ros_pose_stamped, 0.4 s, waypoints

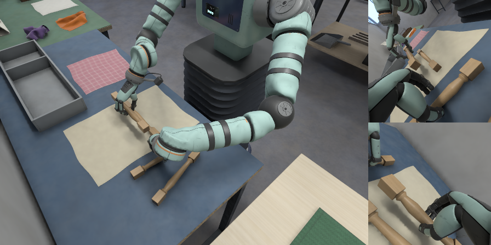R 502 -10 78, 0 -1 -100, 100 0 0, 14, tips 12 26 104, 17 54 105, 3 53 105. L 514 190 44, 0 -1 -100, 5 100 -1, 38, tips 12 -14 104, 17 -64 106, 4 -64 105. Base. Camera 725 559 679, -42 -50 -75, -76 65 0
right_pose: {position: {x: 0.5015, y: -0.0105, z: 0.0781}, orientation: {x: 0.709, y: 0.705, z: -0.003, w: 0.003}}
right_gripper: {position: 0.0145}
right_thumb: {thumb_x: 0.0118, thumb_y: 0.0264, thumb_z: 0.1037}
right_index: {index_x: 0.0170, index_y: 0.0535, index_z: 0.1046}
right_middle: {middle_x: 0.0032, middle_y: 0.0534, middle_z: 0.1046}
left_pose: {position: {x: 0.5142, y: 0.1904, z: 0.0438}, orientation: {x: 0.025, y: 1.000, z: -0.004, w: 0.000}}
left_gripper: {position: 0.0375}
left_thumb: {thumb_x: 0.0122, thumb_y: -0.0142, thumb_z: 0.1043}
left_index: {index_x: 0.0175, index_y: -0.0645, index_z: 0.1056}
left_middle: {middle_x: 0.0035, middle_y: -0.0641, middle_z: 0.1049}
base: {forward: 0.0000, left: 0.0000, turn_left: 0.000}

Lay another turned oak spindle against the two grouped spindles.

right_pose: {position: {x: 0.5065, y: -0.0005, z: 0.0673}, orientation: {x: 0.709, y: 0.705, z: -0.002, w: 0.001}}
right_gripper: {position: 0.0000}
right_thumb: {thumb_x: 0.0126, thumb_y: 0.0395, thumb_z: 0.0997}
right_index: {index_x: 0.0168, index_y: 0.0446, index_z: 0.1018}
right_middle: {middle_x: 0.0035, middle_y: 0.0497, middle_z: 0.1035}
left_pose: {position: {x: 0.5143, y: 0.1905, z: 0.0437}, orientation: {x: 0.024, y: 1.000, z: -0.002, w: 0.001}}
left_gripper: {position: 0.0372}
left_thumb: {thumb_x: 0.0122, thumb_y: -0.0139, thumb_z: 0.1043}
left_index: {index_x: 0.0175, index_y: -0.0648, index_z: 0.1056}
left_middle: {middle_x: 0.0035, middle_y: -0.0642, middle_z: 0.1048}
base: {forward: 0.0007, left: 0.0005, turn_left: 0.000}
